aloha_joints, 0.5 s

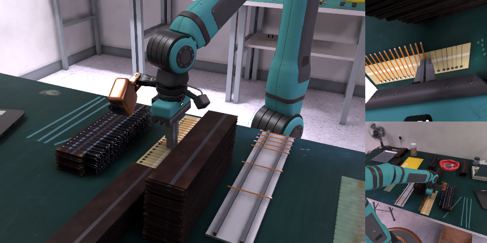R joints 26 -8 129 0 59 67, 472 -200 16, 0 0 -100, 100 -6 0, 2. Camera 1165 100 470, -82 -33 -47, -37 93 1
[0.453, -0.138, 2.252, 0.004, 1.028, 1.177, 0.02]

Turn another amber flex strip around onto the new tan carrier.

[0.453, -0.137, 2.252, 0.004, 1.028, 1.176, 0.09]
